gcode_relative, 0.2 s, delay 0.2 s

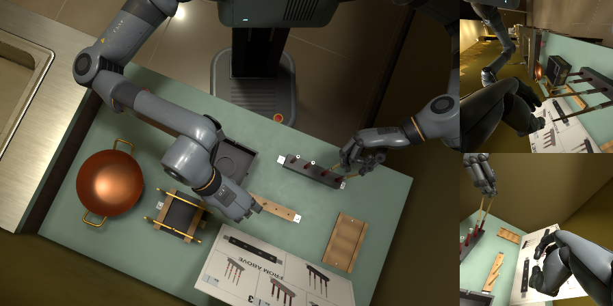R 568 -88 287, 9 12 -99, 64 75 14, 4, tips 17 32 108, 25 60 109, 6 44 75, -13 40 67. L 486 186 282, 71 -27 -65, 36 93 0, 20, tips 17 -28 123, 25 -65 125, 6 -65 125, -13 -40 67. Base. Camera 594 -114 1159, -16 0 -99, 0 100 0

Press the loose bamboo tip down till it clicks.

T1 G91 G1 X0.0 Y0.0 Z0.0 A0.0 B0.0 C0.0 S3.3
T2 G91 G1 X-3.5 Y1.9 Z5.8
